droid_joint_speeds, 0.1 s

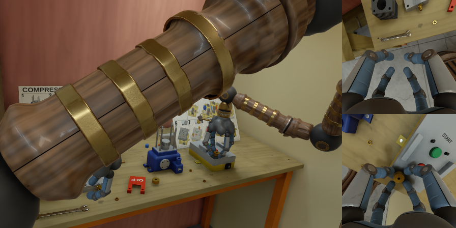R joints 75 30 -85 106 30 -106 133, 574 -333 90, 0 -1 -100, -40 -92 0, 40, tips 0 -30 178, 30 0 179, 0 30 179, -29 0 179. L joints 87 63 -119 131 -152 79 -19, 531 347 164, 40 9 -91, 27 -96 2, 43, tips 0 31 178, 31 0 179, 0 -31 179, -31 0 179. Torso joints 618. Camera -85 634 601, 69 -66 -29, -66 -74 11

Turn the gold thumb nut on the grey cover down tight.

[0.03, 0.43, -0.40, 0.03, 0.38, 0.28, -1.69, 0.79, 0.000, 0.000, 0.000, 0.000, 0.000, 0.000, 0.000, 0.000, 0.000, 0.000, 0.000, 0.000, 0.01, 0.00, -0.01, 0.00, 0.00, -0.01, 0.00, 0.78, 0.000, 0.000, 0.000, 0.000, 0.000, 0.000, 0.000, 0.000, 0.000, 0.000, 0.000, 0.000, 0.003]
